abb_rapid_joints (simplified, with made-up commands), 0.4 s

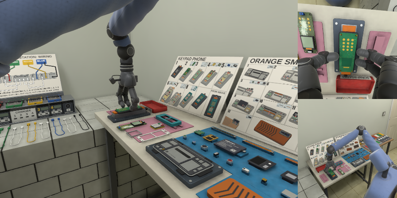R joints 119 17 -111 108 -69 22 100, 690 39 41, 0 2 -100, 17 98 2, 44, tips 0 -34 159, 15 33 161, -15 33 161. Torso joints 459. Base. Camera 209 -685 303, 62 74 -25, 76 -65 -3
MoveAbsJ [118.8,16.9,-111.3,107.9,-68.7,22.0,100.3], v10, fine, tool0;
g_MoveTo 44.2;
Set_thumb [0.0,-33.9,158.6];
Set_index [15.2,32.8,160.6];
Set_middle [-15.2,32.8,160.6];
Set_torso [459.5];
Set_base [0.0,0.0,0.0];

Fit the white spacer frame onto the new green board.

MoveAbsJ [119.4,17.1,-110.9,107.9,-69.2,22.7,100.1], v20, fine, tool0;
g_MoveTo 45.1;
Set_thumb [0.0,-34.3,158.6];
Set_index [15.2,33.4,160.5];
Set_middle [-15.2,33.3,160.5];
